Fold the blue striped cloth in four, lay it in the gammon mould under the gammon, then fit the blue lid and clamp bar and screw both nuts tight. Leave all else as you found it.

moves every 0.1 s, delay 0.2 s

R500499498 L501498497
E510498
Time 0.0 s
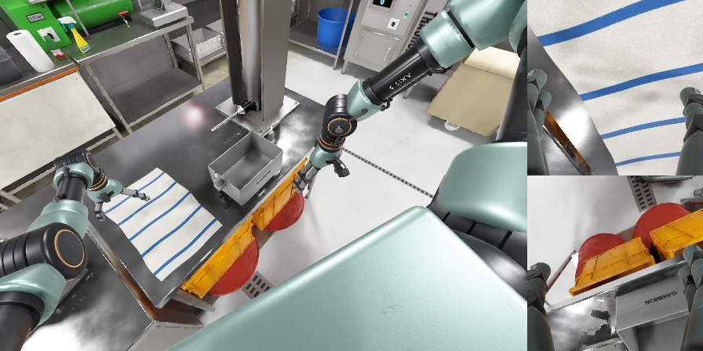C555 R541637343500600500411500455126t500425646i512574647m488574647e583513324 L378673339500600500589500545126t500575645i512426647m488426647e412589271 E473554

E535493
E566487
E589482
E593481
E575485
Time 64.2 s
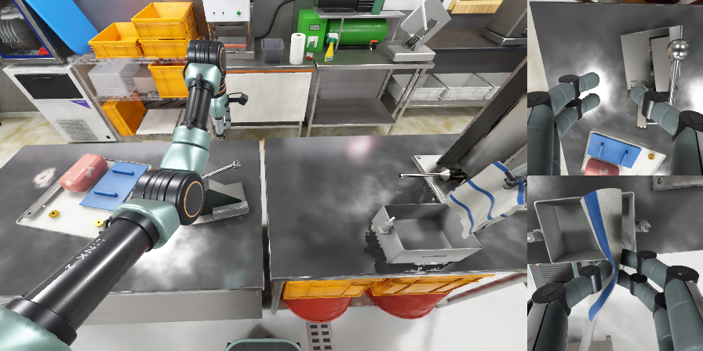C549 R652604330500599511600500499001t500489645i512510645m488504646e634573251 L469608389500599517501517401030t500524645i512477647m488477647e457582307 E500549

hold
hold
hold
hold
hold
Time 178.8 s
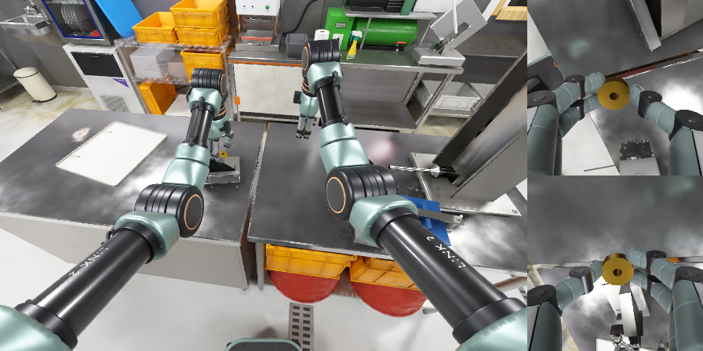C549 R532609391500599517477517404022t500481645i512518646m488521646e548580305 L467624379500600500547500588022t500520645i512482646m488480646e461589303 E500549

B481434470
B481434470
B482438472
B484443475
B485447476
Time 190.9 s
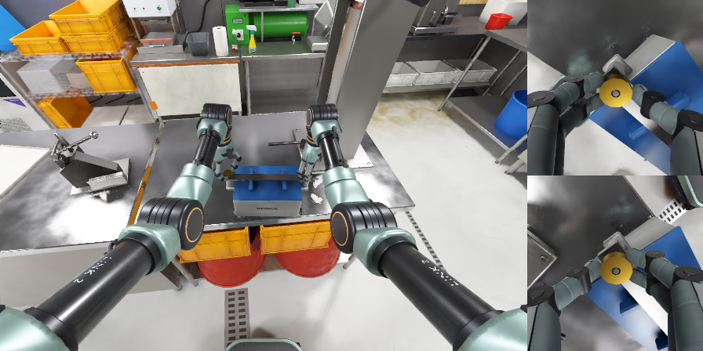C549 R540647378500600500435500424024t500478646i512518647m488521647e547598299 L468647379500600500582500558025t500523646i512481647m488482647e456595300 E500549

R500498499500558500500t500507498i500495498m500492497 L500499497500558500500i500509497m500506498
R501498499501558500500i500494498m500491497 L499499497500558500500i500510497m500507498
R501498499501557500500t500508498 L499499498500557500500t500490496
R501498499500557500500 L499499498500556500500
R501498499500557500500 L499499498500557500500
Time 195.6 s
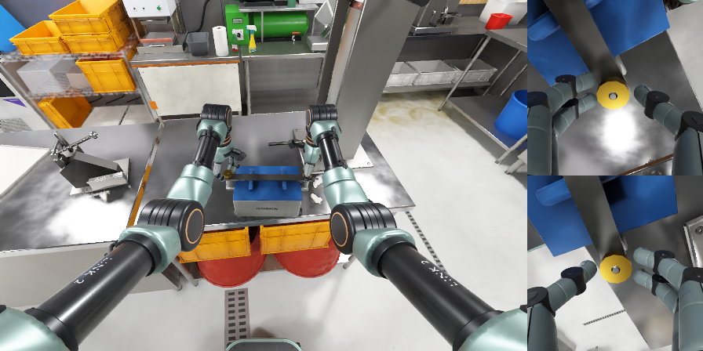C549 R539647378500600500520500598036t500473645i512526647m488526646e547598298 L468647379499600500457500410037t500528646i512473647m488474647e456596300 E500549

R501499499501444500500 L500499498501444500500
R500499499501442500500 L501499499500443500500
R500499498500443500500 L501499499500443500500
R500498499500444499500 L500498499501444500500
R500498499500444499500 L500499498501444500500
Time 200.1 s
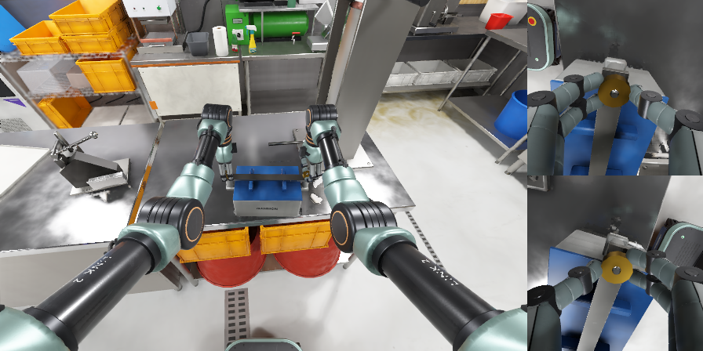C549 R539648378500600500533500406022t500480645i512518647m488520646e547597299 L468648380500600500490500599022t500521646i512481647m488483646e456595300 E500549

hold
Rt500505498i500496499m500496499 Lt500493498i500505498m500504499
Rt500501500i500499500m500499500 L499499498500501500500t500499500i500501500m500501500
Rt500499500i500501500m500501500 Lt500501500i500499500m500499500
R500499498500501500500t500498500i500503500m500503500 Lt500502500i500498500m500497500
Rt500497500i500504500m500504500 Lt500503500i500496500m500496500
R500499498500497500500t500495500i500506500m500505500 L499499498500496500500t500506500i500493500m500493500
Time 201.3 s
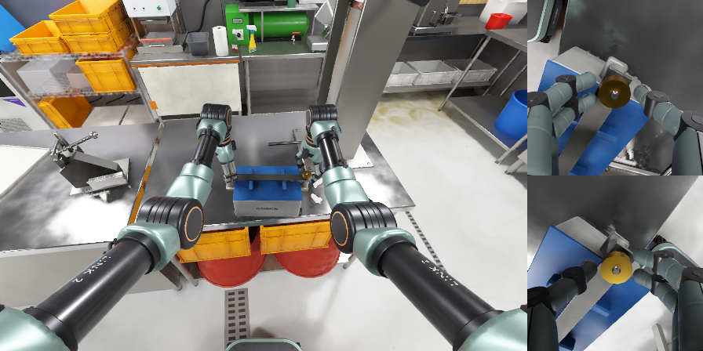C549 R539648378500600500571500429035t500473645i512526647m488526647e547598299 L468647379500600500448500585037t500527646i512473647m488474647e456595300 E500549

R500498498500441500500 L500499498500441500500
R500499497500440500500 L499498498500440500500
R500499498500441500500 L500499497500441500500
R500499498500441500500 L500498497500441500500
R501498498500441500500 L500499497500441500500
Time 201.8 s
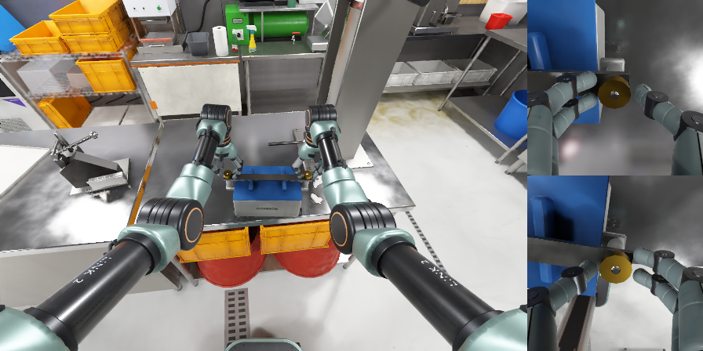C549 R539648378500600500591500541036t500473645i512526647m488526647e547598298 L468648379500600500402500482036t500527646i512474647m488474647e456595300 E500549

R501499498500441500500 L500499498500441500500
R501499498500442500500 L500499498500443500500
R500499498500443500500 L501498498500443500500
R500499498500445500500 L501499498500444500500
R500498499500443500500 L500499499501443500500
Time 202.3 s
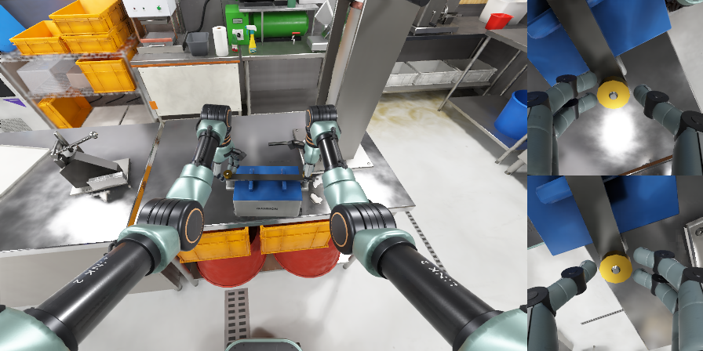C549 R539648378500600500509500600036t500473645i512526647m488526647e547598298 L468648379500600500467500406036t500527646i512474647m488474647e456595300 E500549

R501498499500443500500 L500499499501443500500
R501499499500444500500 L500499498500444500500
R501499498500443500500 L500498498500443500500
R500499499500444500500 L500498499500444500500
R500499499500444500500 L501499499500444500500
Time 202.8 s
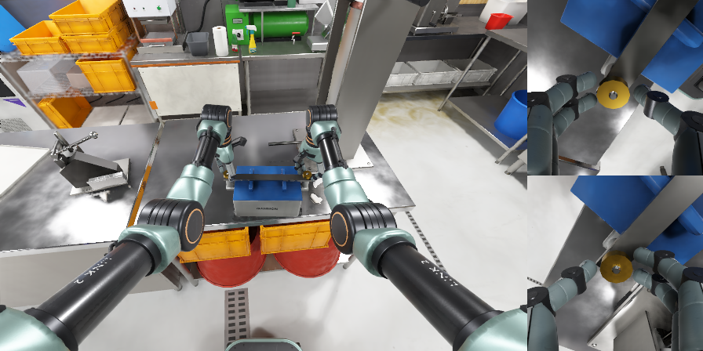C549 R540648378500600500425500566036t500473645i512526647m488526647e547598299 L468648379500600500557500418036t500527646i512474647m488474647e456595300 E500549

R500498499500442500500 L500499499500443500500
R500498499500442500500 L500499498500442500500
R500499499500440500500 L500498499500440500500
R500499499500441500500 L500499499500440500500
R500499498500442500500t500505500i500494500m500495500 L499499499501441500500t500494500i500507500m500505500
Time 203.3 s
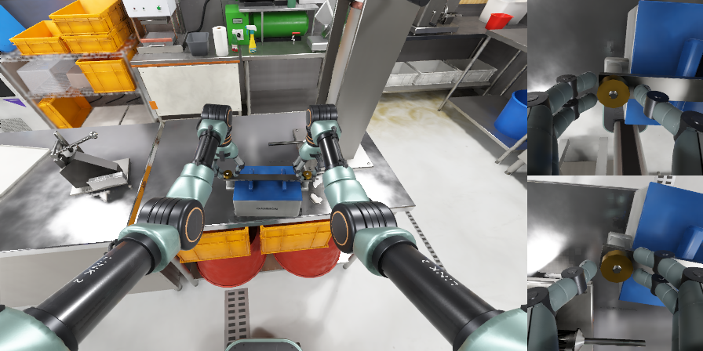C549 R540647378500600500410500456036t500473645i512526647m488526647e547597299 L468648379500600500598500521036t500527646i512474647m488474647e456595300 E500549

R499499498501440500500 L499499498500441500500
R499499498501453500500t500505500i500494500m500495500 L499498498500454500500t500494500i500507500m500505500
R499499498500477500500t500505500i500494500m500495500 L499498498500477500500t500494499i500507499m500506499
R500498499500505500500t500502500i500494500m500499500 L500499498500505500500t500498499i500501499m500505500
R501499498500535500500i500498499 L501499497500535500500m500505500
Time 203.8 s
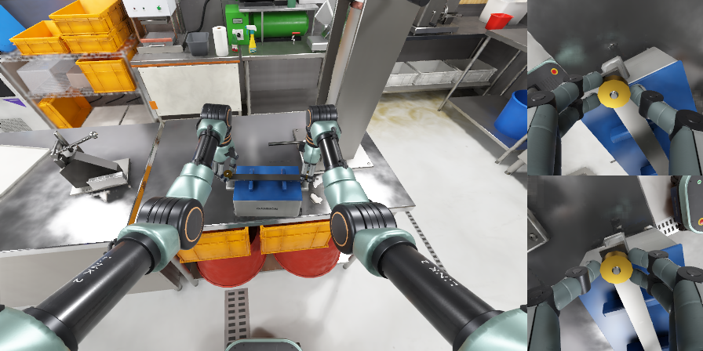C549 R540648378500600500474500403025t500478646i512520647m488521647e547598299 L468647379500600500548500588025t500522646i512481648m488480647e456595300 E500549

R501499498500553500500t500505498i500496498m500496498 L501499497500553500500t500495498i500505498m500501499
R500499499500559500500t500509497i500495498m500492498 L501499498500559500500t500491498i500509498m500503499
R500499499500559500500t500509497i500494498m500491498 L500499498500558500500t500490497i500510497m500503498
R500498499500558500500t500509497i500493498m500491498 L500499498501558500500m500505498
R500498499501557500500 L500499498500557500500t500490497i500511497m500506498
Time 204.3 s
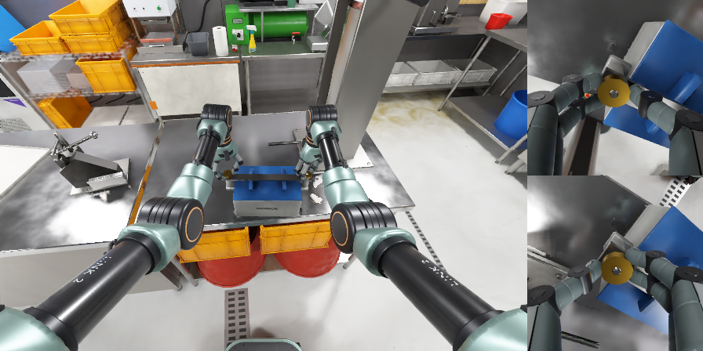C549 R540648378500600500414500449023t500480645i512518647m488521647e547598299 L468648379500600500596500529023t500520646i512480647m488481647e456595300 E500549

R500498499501557500500m500492497 L500499498500558500500i500512496
R500498499500557500500i500494498 L499499498500557500500
R500498499500557500500 L499499498500557500500m500507498
R500498499500558500500 L499499498500557500500
R500498499501558500500 L500499498500558500500
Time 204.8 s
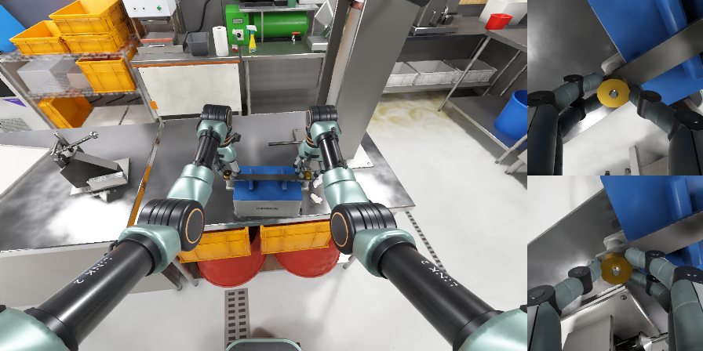C549 R540648378500600500418500558022t500480645i512518647m488520646e547598299 L468648379500600500565500424022t500520646i512480647m488481646e456595300 E500549

R501498499501559500500 L500499498500559500500
R501498499500559500500 L500499498500559500500
R501498499500559500500 L500499498500559500500
R501498498501558500500 L500499499500559500500
R500498498501557500500 L500499499500557500500
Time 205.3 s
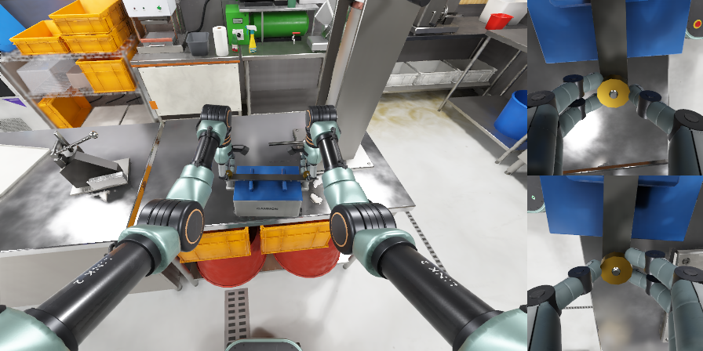C549 R539648378500600499501501600022t500480645i512518647m488520646e547598298 L468648379500600500475500403022t500520646i512480647m488481646e456596300 E500549

R500498498500559500500 L500498498500559500500
R501498498500559500500 L501498498500559500500
R501498498500559500500 L501499498500558500500
R500498498500559500500 L501498498500559500500
R500498498500559500500 L501498498500559500500
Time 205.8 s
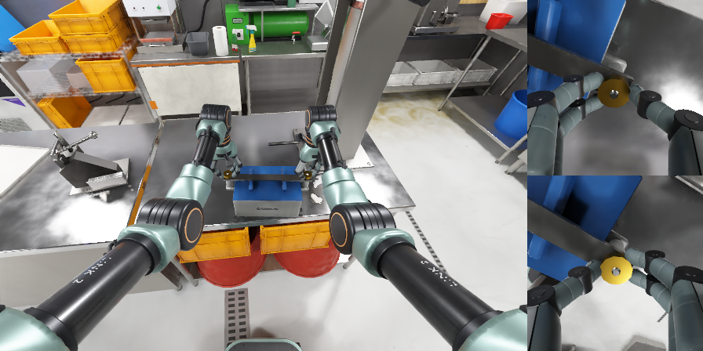C549 R539648378500600500593500536022t500480645i512518646m488520646e547598298 L468648379500600500401500487022t500520646i512481647m488482646e456595300 E500549

R500498498501560500500 L501499498500560500500
R500498498501560500500 L501499498501560500500
R500498498500559500500 L501499498501559500500
R500498498500560501500 L501499498500560500500
R500498498500554500500 L500498498500554500500
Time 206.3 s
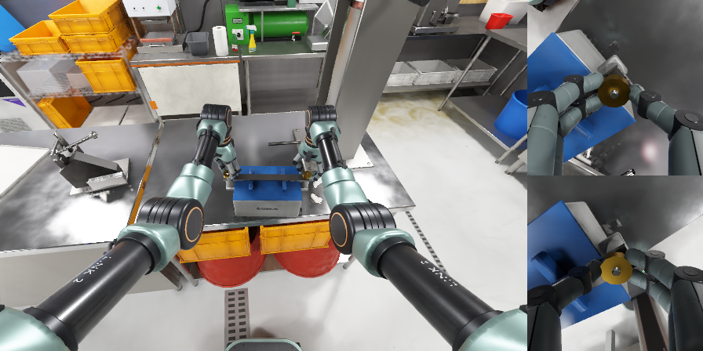C549 R539648378500600500582500443022t500480645i512518646m488520646e547598298 L468648379500600500434500575022t500520646i512481647m488482646e456595300 E500549

R500498498500532500500 L500498498500533500500
R499498498500511500500
hold
hold
R499498498500500500500t500507498i500496499m500495499 L500499498t500492497i500508498m500504499
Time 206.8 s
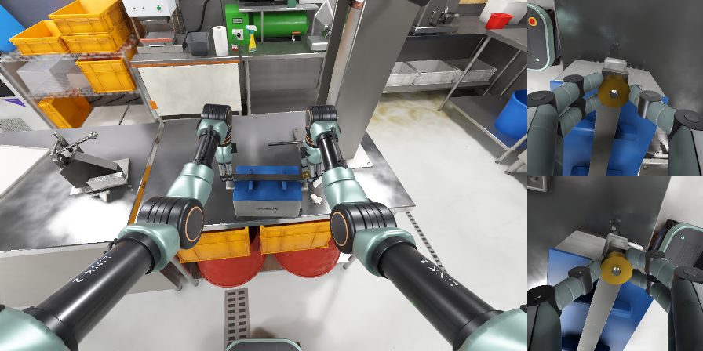C549 R539648378500600500533500406022t500480645i512518646m488520646e547598298 L468648379500600500490500600022t500520646i512481647m488482646e456595300 E500549

Rt500502500i500499500m500498500 Lt500498500i500502500m500501500
Rt500499500i500501500m500501500 L500499498500501500500t500501500i500499500m500499500
Rt500498500i500502500m500502500 Lt500502500i500498500m500498500
R499499498500501500500t500497500i500503500m500503500 L500499498t500503500i500497500m500497500
R499499498500497500500t500496500i500505500m500504500 L500499498500496500500t500504500i500496500m500495500
R500499498500476500500t500496500i500507500 L499499498500476500500t500505499i500494499m500494500
R500499498500454500500 L498499498500454500500t500503499i500496499m500496500
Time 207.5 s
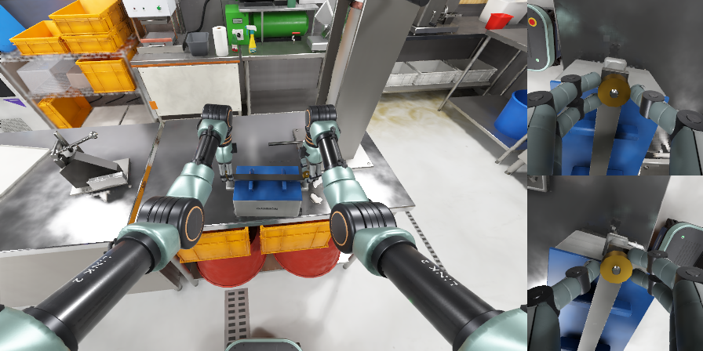C549 R539648378500600500533500406028t500476646i512521647m488523647e547598299 L468648380500600500490500600028t500524646i512478648m488479647e456594300 E500549

R500499498500443500500i500503500 L498498498500443500500i500498499
R500499498500442500500 L499499498501442500500
R500499498501440500500 L499499497501440500500
R500499498501440500500 L500499497500440500500
R500498497500441500500 L500498498500441500500
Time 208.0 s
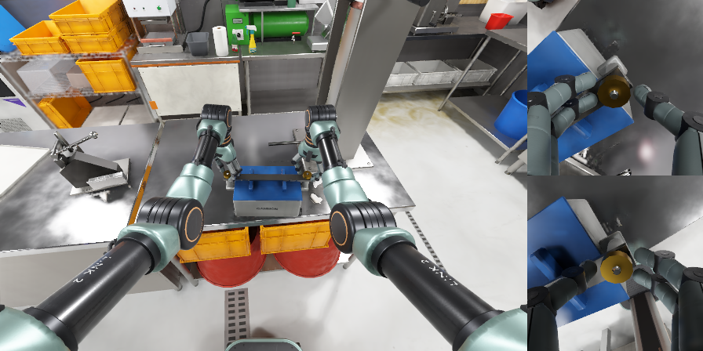C549 R539648378500600500594500466036t500473646i512527647m488526647e547597299 L468648379500600500417500555036t500527645i512474646m488474647e456595300 E500549

R500498498500442500500 L500498498500442500500
R500498498500440500500 L500499498500440500500
R501499498500441500500 L500499498500441500500
R501499498500441500500 L500498498500442500500
R501499498500443500500 L500498498501443500500
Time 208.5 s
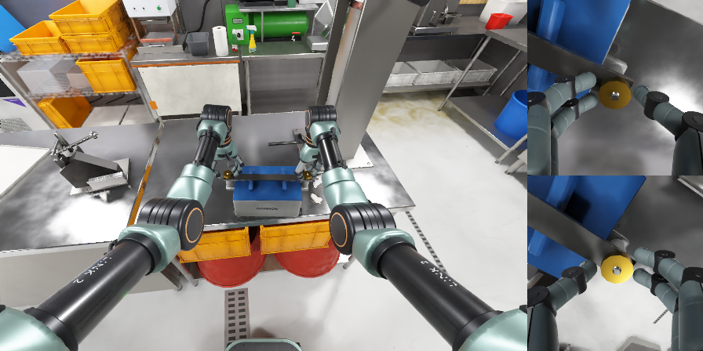C549 R539648378500600500566500575036t500473646i512527647m488526647e547598298 L468648379500600500418500443036t500527645i512473646m488475647e456595300 E500549

R501499498500443500500 L500499498501442500500
R501499498501444500500 L500499497500444500500
R500499499501444500500 L500499498500444500500
R500498499500443500500 L501499498500443500500
R500498499500443499500 L501499499500443500500
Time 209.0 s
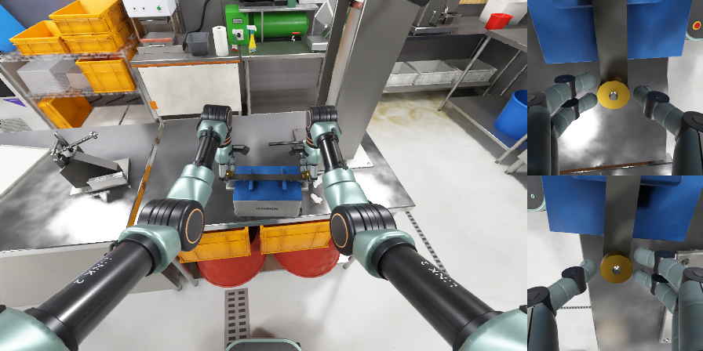C549 R539648378500600500468500595036t500473646i512527647m488526647e547599298 L468648379500600500508500400036t500527645i512473646m488475647e456595300 E500549

R501499499500444500500 L500498499501444500500
R500499498500444500500 L500498499501445500500
R500498499500444500500 L500499498500444500500
R500499499500443500500 L500499498500443500500
R500499499500442500500 L500499499500441500500
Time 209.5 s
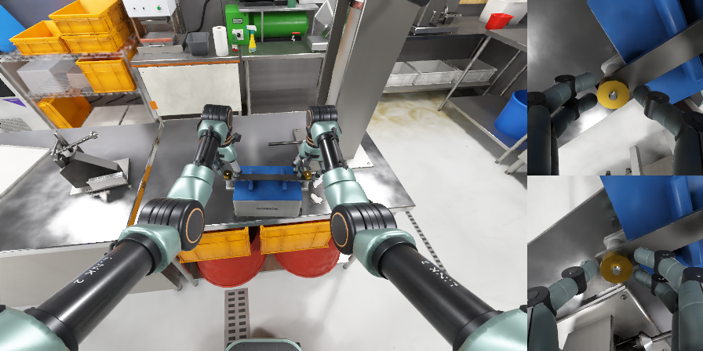C549 R540648378500600500402500520036t500473646i512527647m488526647e547598298 L468648379500600500590500457036t500527645i512473646m488475647e456595300 E500549

R500499499501442500500 L500499499501441500500
R500498499501440500500 L499498499501440500500
R500499498500441499500t500506500i500494500m500494500 L499499498500441500500t500496500i500504500m500505500
R499499498500440499500 L499498499500441500500
R499499499500452500500t500506500i500494500m500494500 L500499499500453500500t500496500i500504500m500505500
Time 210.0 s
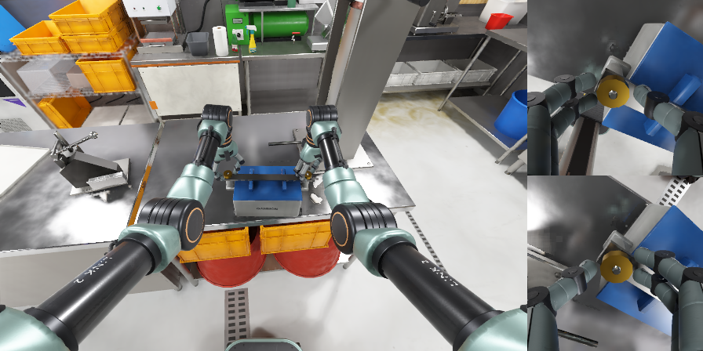C549 R540648378500600500436500423034t500474646i512525647m488525647e547598299 L468648379500600500580500560035t500526645i512474646m488475647e456595300 E500549

R500499499500476500500t500506500i500494500m500494500 L500499498500476500500t500496500i500504500m500505500
R500499498500506500500t500501500i500494500m500499500 L500499498500505500500t500496500i500504500m500505500
R500499498500535500500t500503499i500498499m500497499 L501499497500532500500t500496500i500504500m500505500
R501499498500553500500t500507497i500496498m500494498 L501499497500549500500t500498499i500501499m500501499
R501499498500559500500t500510497i500496498m500493498 L500499498500554500500t500495498i500504498m500503498
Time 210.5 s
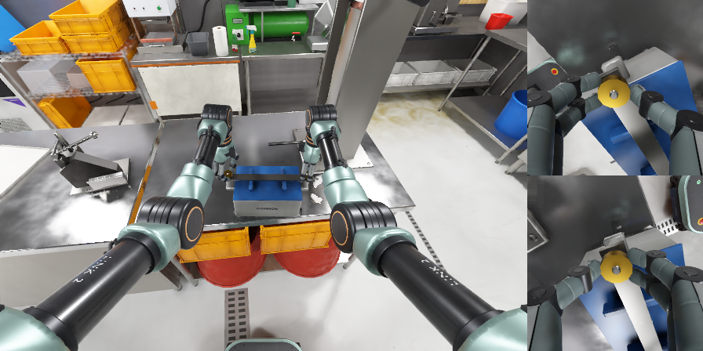C549 R539648378500600500453500412024t500478646i512519647m488520647e547597299 L468648379500600500566500575024t500521646i512479647m488482647e456595300 E500549

R500499498500560500500t500509497i500495498 L500499498500556500500t500491497i500507498m500506498
R500499498500559500500t500510497i500494498m500492497 L500499498500555500500m500507498
R500499497500559500500t500510496i500493498m500491497 L500498498500554500500i500508498
R500498498500558500500t500511496 L499498498500553499500m500507498
R500498498500557500500 L499499498500553499500
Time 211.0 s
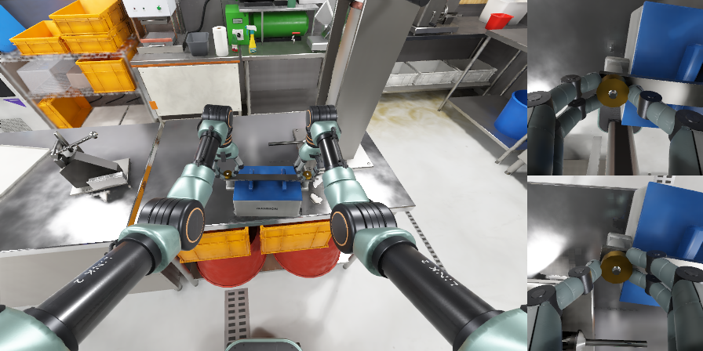C549 R540648378500600500400500501022t500480646i512519647m488520647e547598299 L468648379499600500599501485022t500520645i512479646m488482646e456595300 E500549

R500498498501557500500 L500499498501553500500
R499498498501556500500 L500498499501551500500
R499498498500556500500 L500498499500552500500
R499499498500557500500 L500499499500552500500
R499499498500557500500 L500499499500552500500
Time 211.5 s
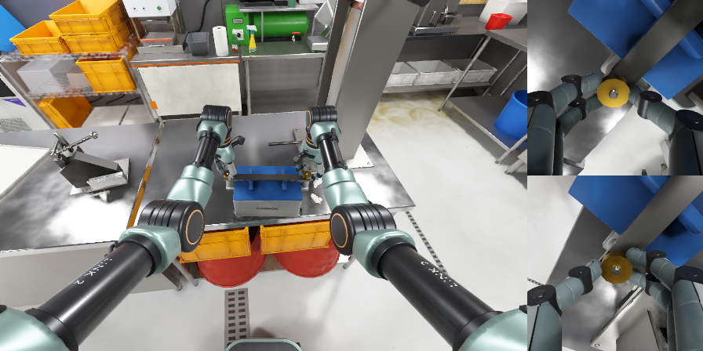C549 R540648378500600500442500581022t500480646i512518647m488520647e547598298 L468648379500600500553500415022t500520645i512479646m488482646e456596299 E500549

R500498498500556501500 L501498499500552500500
R500498499500556501500 L501498499500552500500
R500499499500557500500 L501499498500553500500
R499498499500558500500 L501499498500553500500
R500498499501554500500 L501499498500550500500
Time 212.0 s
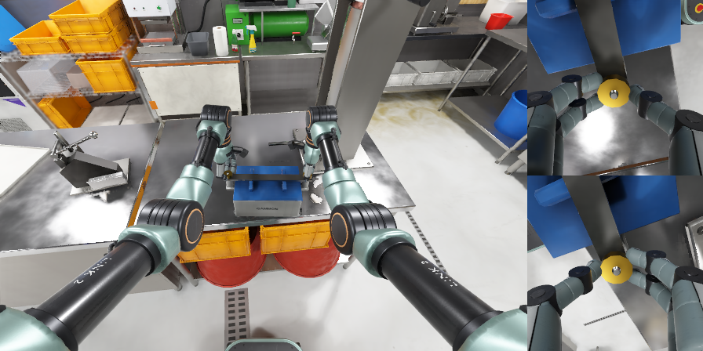C549 R539648377500600500541501591022t500480646i512518647m488520647e547598298 L468648379500600500461500408022t500520645i512480646m488482646e456596300 E500549

R500498499501536500500 L501499498499534500500
R500498498500515500500
hold
hold
hold
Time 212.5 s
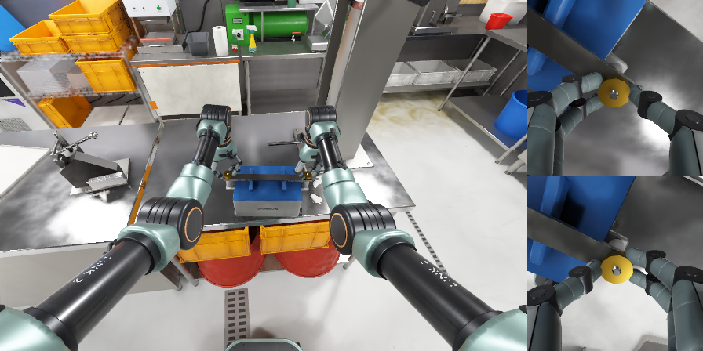C549 R539648377500600500587500549022t500480646i512518647m488520647e547598298 L468648379500600500416500445022t500520645i512480646m488482646e456595300 E500549

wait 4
R500498498500509500500t500513495i500491497m500489496 L501498498500510500500t500488495i500508497m500508497
R500498497500519500500t500522490i500484494m500482493 L501498498500520500500t500479491i500515495m500515495
R500498498500523500500t500529486i500479491m500476490 L501498498500525500500t500472486i500521492m500521491
R500498498500523500500t500528485i500478490 L501498498500525500500
R501497498500524500500t500528486m500476490 L501498498500525500500t500472486i500521492
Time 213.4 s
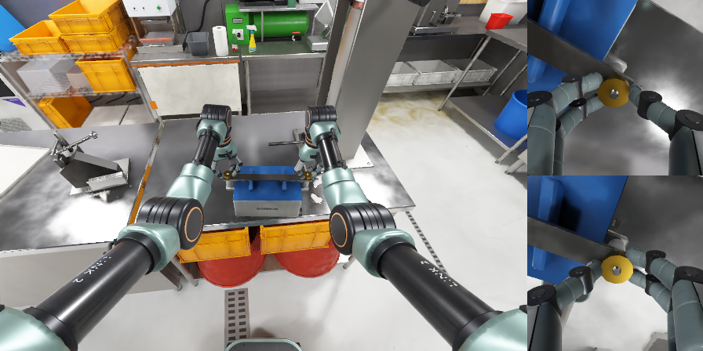C549 R539648377500600500593500537021t500481645i512518647m488519647e547598298 L468648379500600500410499457021t500520645i512480646m488483646e456595300 E500549

R501497498501524500500 L501498498501525500500
R501497497501523500500 L501498498501525500500
R501497497500521500500 L501498498500523500500
R501497497500514500500 L501498498500515500500
R500497497500506500500
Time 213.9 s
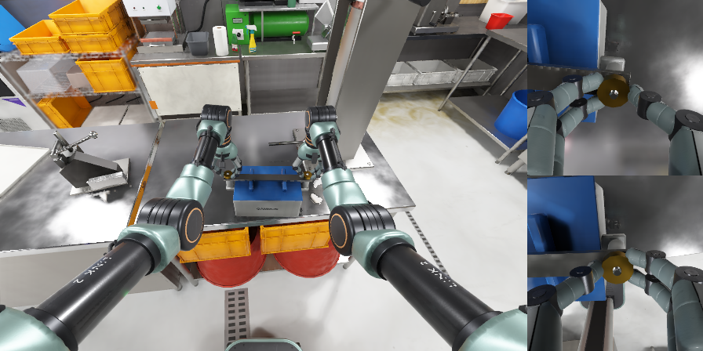C549 R539648377500600500600500496020t500481645i512518646m488519646e547599297 L468648379500600500400500502020t500519645i512481646m488484646e456595299 E500549

L500498497
L500498497500501500500
R500497498500502500500 L500498497500502500500
R501497498500508500500 L501498497500508500500
R501497497500514501500 L501498497500514500500
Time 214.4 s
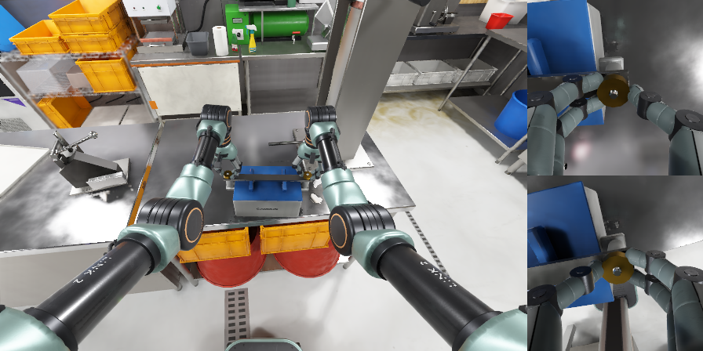C549 R539648377500600500599500484020t500482645i512518646m488519646e547598297 L468648379500600500401500514020t500519645i512481646m488484646e456595300 E500549

R501497497500516500500 L501498497500517500500
R500497497500516500500 L501498497500517500500
R500497498500511500500 L500498497500512500500
hold
hold
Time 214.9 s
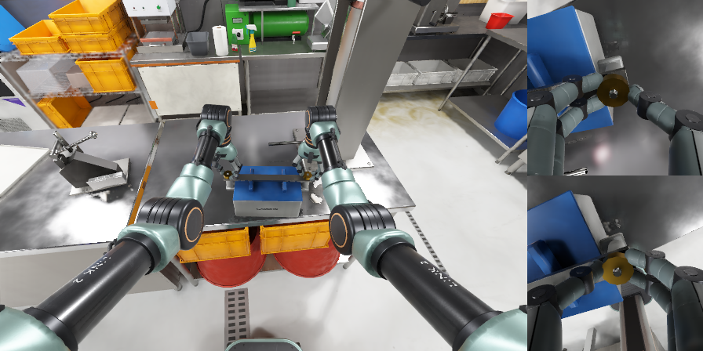C549 R539648377500600500593500464020t500482645i512517646m488519647e547598298 L468648379500600500406500534020t500519645i512481646m488484646e456595300 E500549

hold
hold
R500497497501502500500
hold
hold
R500496497500508500500 L500498497500509500500
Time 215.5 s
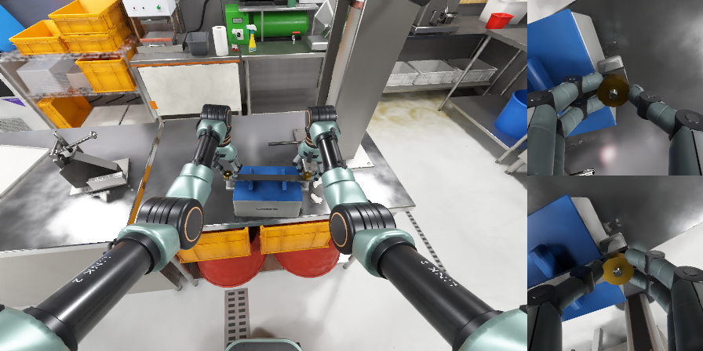C549 R539648377500600500592500461020t500481645i512517646m488520647e547598298 L468648379500600500407500537020t500519645i512481646m488484646e456595300 E500549

R500496497500515500500 L500498497500515500500
R500497498500518500500 L500498497500518500500
R499497498500517500500i500480492m500474489 L500498496500517500500i500523491
R499496497501512500500 L499498495500511501500i500524490m500517493
hold
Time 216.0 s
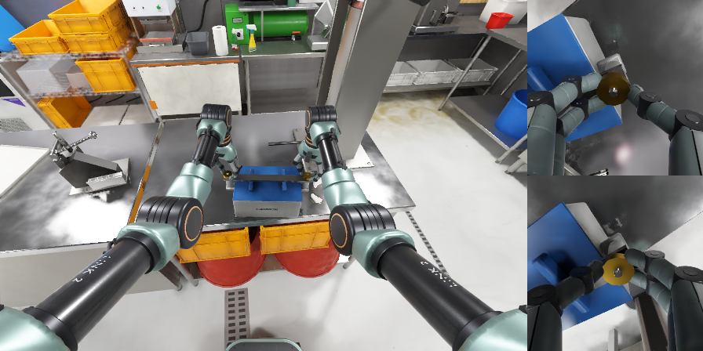C549 R539648377500600500585500448020t500481645i512517646m488521647e547598297 L468648380500600500414500551019t500519645i512480646m488486645e456594300 E500549

Ri500484493m500472488 L498498495500502500500m500514494
hold
hold
R498497496500506500500
R498497496500511500500
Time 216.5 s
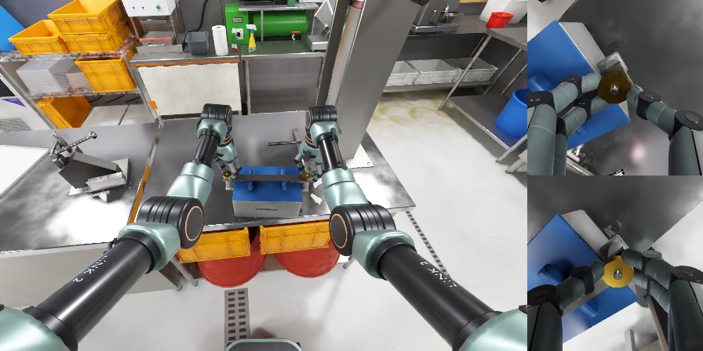C549 R539648377500600500579500439019t500482645i512514646m488521647e546599297 L468648379500600500420500560018t500519644i512480646m488488645e456594299 E500549

R497497496500508500500
hold
L497498495
Ri500487494m500471487
Rt500520491i500490496m500477492 Lt500479490i500519493m500510496
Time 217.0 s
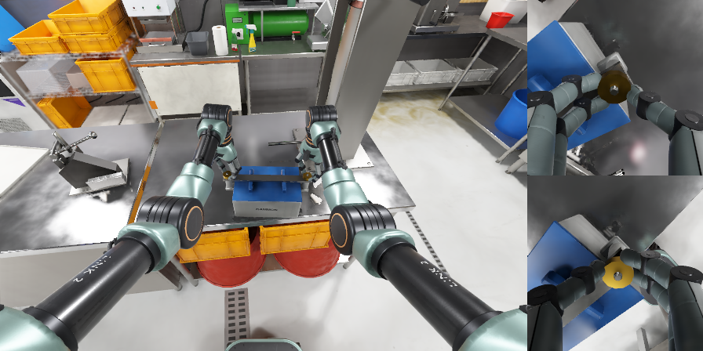C549 R539648377501600500573500431017t500483645i512513645m488521647e546598297 L468648379500600500420500560018t500519644i512480646m488488645e455594299 E500549

Rt500507498i500496499m500492498 Lt500493497i500507498m500503499
Rt500499500i500501500m500501500 Lt500501500i500499500m500499500
Rt500498500i500502500m500502500 Lt500502500i500498500m500498500
Rt500497499i500503499m500502499 Lt500502500i500497500m500497500
Rt500496499i500504499m500503499 Lt500503500i500496500m500496500
R497497495t500491500i500514499m500508499 Lt500509500i500492500m500485500
Rt500492501i500515500m500507500 Li500495500m500484500
Rt500494501i500512500m500502500 Lt500505500m500488500
Ri500504501 Lm500496500
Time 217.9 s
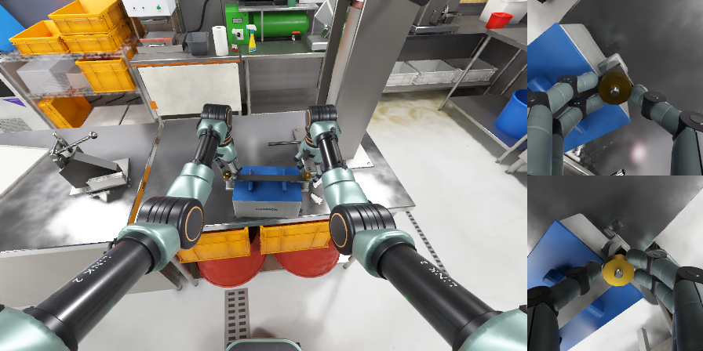C549 R539647377500600500572500431031t500476645i512521646m488527647e546598298 L468648379500600500420500560031t500525645i512474647m488480646e456595300 E500549

R501498500t500495500i500503501m500502500 L500498499t500504500i500496500m500497500
R501489499t500495500 L500488498
R502477499500499500500t500495500i500502500m500504500 L498477498500498500500t500505500i500495500m500496500
R508471500500492500500t500489500i500510500m500511500 L491471498499491500500t500511500i500489500m500489500
R517469503500483500500t500490500i500510500 L483469498497483501500i500489500
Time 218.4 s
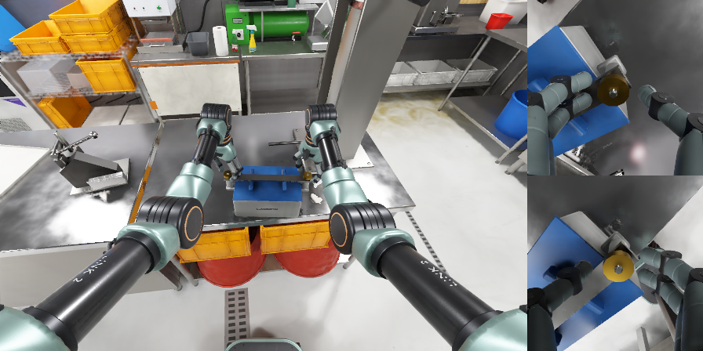C549 R539646377500600500572500431047t500468645i512532647m488532647e547598298 L468646379500600500420500560047t500533645i512469647m488468646e456594300 E500549

R524470505500475500500m500508500 L476469499496476502500i500492500
R529469507500471500500 L472469500495471502500
R531469507500469500500 L469468500495469501500
R528471506500472500500t500499500 L472471499495472501500
R518481502500482500500 L482481498497482501500
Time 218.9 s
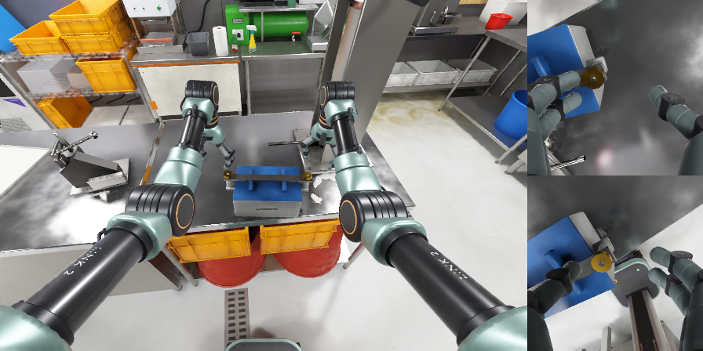C549 R549630380500600500591500459068t500457645i512542647m488542647e552592303 L458631380499600495404500529068t500543645i512458647m488458646e451588305 E500549

R507492499 L493492497
R500498498
hold
L500499499
hold
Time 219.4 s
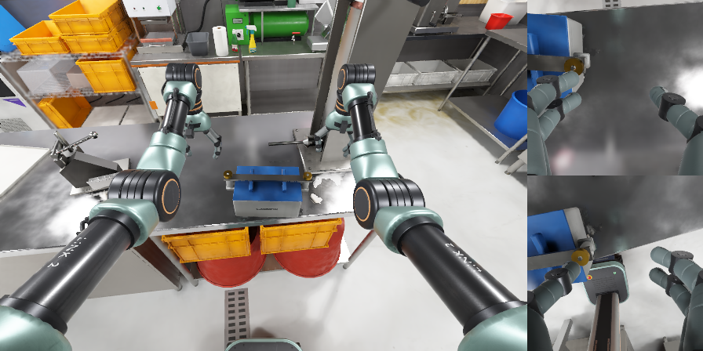C549 R557623382500600500599500485069t500456645i512542647m488543647e557587305 L450623380500599490400500502069t500543645i512457647m488458646e446583308 E500549

hold
R500499498
hold
hold
hold
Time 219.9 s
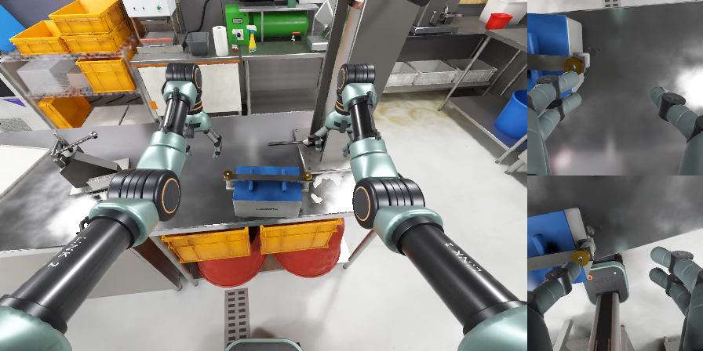C549 R557623382500600500599500485069t500456645i512542647m488543647e557587305 L450623380500599490400500503069t500543645i512457647m488458646e446583308 E500549

hold
hold
hold
hold
hold
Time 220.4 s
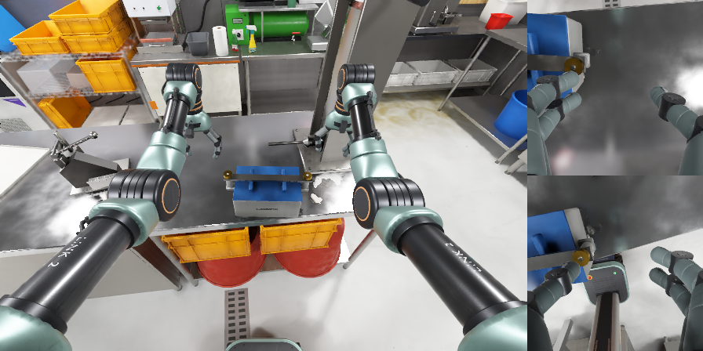C549 R557623382500600500599500485069t500456645i512542647m488543647e557587305 L450623380500599490400500503069t500543645i512457647m488458646e446583308 E500549

done
